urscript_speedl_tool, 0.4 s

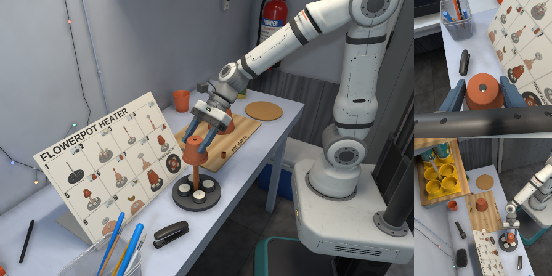R -38 494 676, -52 70 -50, -69 0 72, 57. Camera 1500, 0 57 82, 100 0 0

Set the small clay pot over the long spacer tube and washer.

speedl(in_tool([-0.009, -0.002, 0.009, 0.00, 0.00, 0.00]), a=5)
rq_move(143)
